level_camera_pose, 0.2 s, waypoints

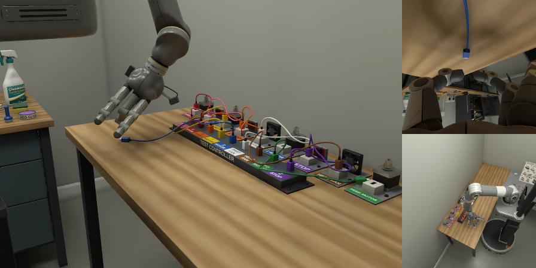R -227 318 1074, -55 83 0, -16 -11 -98, 19, tips 0 -22 158, 30 125 157, 0 20 160, -30 124 157. Base. Camera 378, 0 31 95, 100 1 0
R443579519445583500484489402019t500500500i500500500m500500500r500500500 B500500500

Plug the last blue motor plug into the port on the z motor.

R446585519437578504478488403019
